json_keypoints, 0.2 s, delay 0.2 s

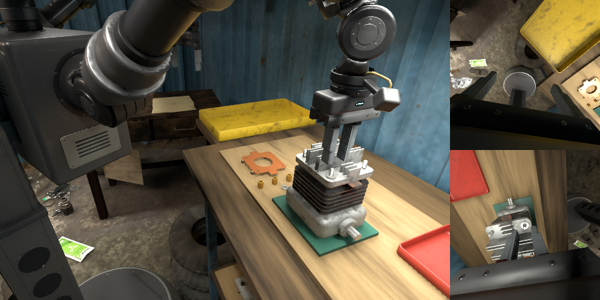R 285 -597 1055, 0 0 -100, -85 52 0, 25. L 551 48 1102, 0 0 -100, 0 -100 0, 110. Camera -173 -690 1297, 70 53 -48, 61 -79 0
{"right": {"points": [285.4, -596.8, 1175.0, 304.8, -608.9, 1055.0, 266.1, -585.3, 1054.9]}, "left": {"points": [550.8, 48.1, 1221.9, 550.7, -16.8, 1101.9, 550.7, 113.2, 1101.9]}}

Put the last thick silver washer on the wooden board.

{"right": {"points": [285.3, -597.1, 1154.9, 304.6, -609.2, 1034.9, 266.0, -585.6, 1034.9]}, "left": {"points": [550.6, 47.8, 1222.0, 550.6, -17.2, 1102.0, 550.4, 112.8, 1102.1]}}
